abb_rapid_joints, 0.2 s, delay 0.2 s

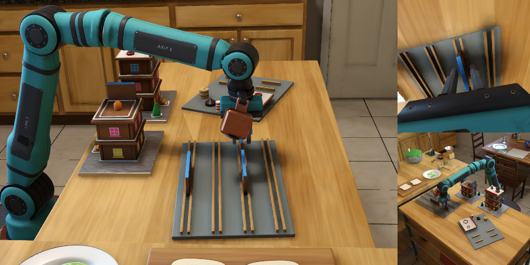R joints -3 14 88 0 79 76, 793 35 915, 0 0 -100, 96 29 0, 29. Base. Camera 1120 -1228 1597, -30 84 -45, 95 31 -5
MoveAbsJ [-2.7,13.6,87.9,-0.1,78.5,76.2], vmax, fine, tool0;
g_MoveTo 28.7;
Set_base [0.0,0.0,0.0];

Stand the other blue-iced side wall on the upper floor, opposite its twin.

MoveAbsJ [-2.8,13.5,88.3,-0.1,77.9,76.2], vmax, fine, tool0;
Set_base [-0.1,0.0,0.0];
